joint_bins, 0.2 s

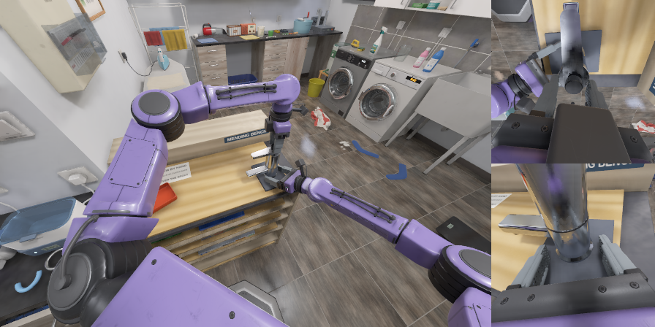R joints 77 21 76 79 -30 -9 112, 580 117 41, 33 86 -39, 93 -36 0, 78. L joints 113 25 68 72 -33 -105 -160, 588 137 194, 0 0 -100, 82 57 0, 44. Torso joints 756. Base. Head 26 48. Camera 116 33 611, 60 29 -74, 44 -90 0

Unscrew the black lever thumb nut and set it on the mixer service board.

128 128 128 128 128 128 128 212 128 128 128 128 128 128 128 119 128 128 128 128 128 128
